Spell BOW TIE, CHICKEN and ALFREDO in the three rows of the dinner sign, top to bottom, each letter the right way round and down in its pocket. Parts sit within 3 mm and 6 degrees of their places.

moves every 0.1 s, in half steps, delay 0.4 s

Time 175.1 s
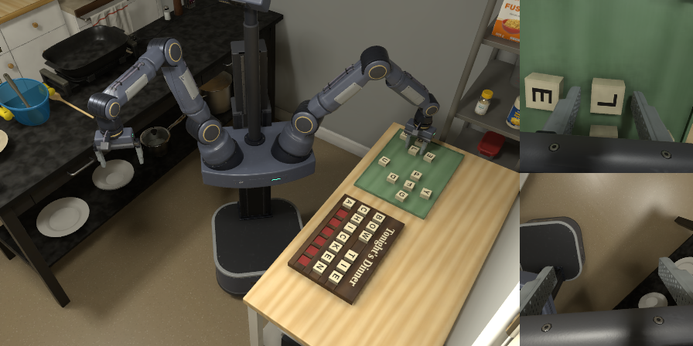C545 R384763521500600500401500488110e418704592 L654830602500600500421500562054e595720595

L500498500500500500470
hold
L499500502
hold
hold
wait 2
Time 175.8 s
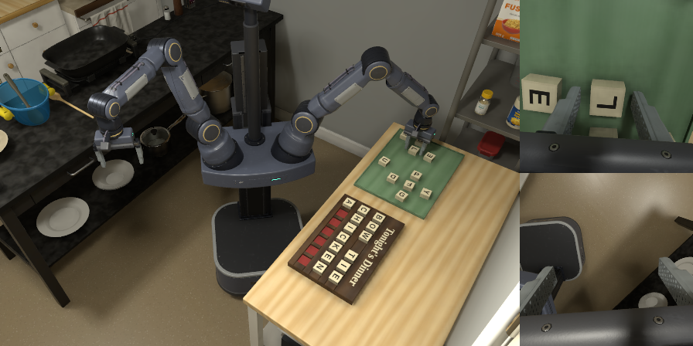C545 R384763521500600500401500488110e418704592 L654831602500600500421500562054e596720595

hold
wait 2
L499488502
L500468500
L487446487
L463432465
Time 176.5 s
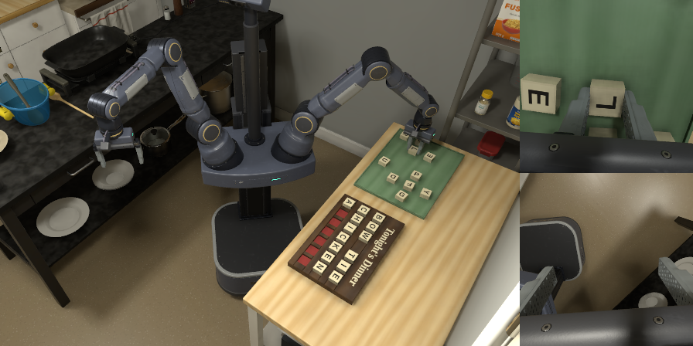C545 R384763521500600500401500488110e418704592 L654831603500600500421500562033e596720595

L436442440
L418468419
L411492412
L407498407
L407498410
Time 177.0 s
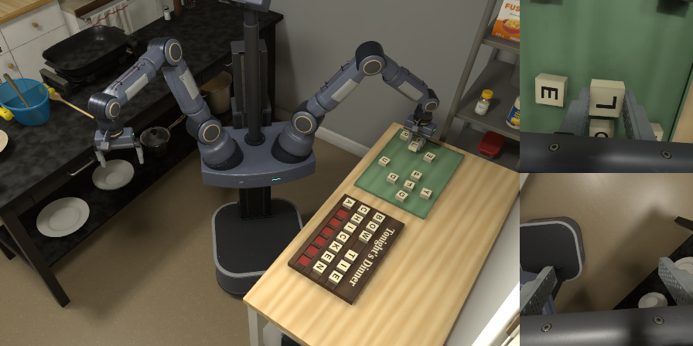C545 R384763521500600500401500488110e418704592 L650821599500600500421500561033e588714597

L407498410
L407500410499498502500
L407500407
L407500407
L407500410
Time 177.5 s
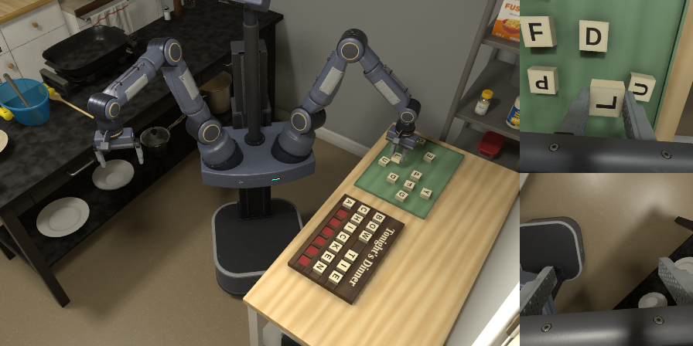C545 R384763521500600500401500488110e418704592 L626817576501600500421500562033e574707604

L406500409
L407498407
L410498409
L411500412
L421508423
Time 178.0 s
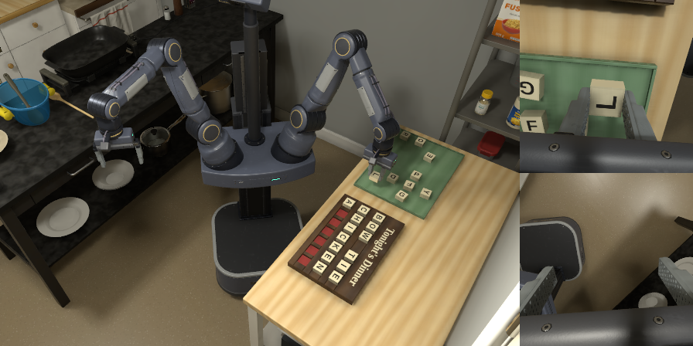C545 R384763521500600500401500488110e418704592 L601817551501600500421500561033e573706603

L431518434
L451524453
L474526474
L490518489
L498508499
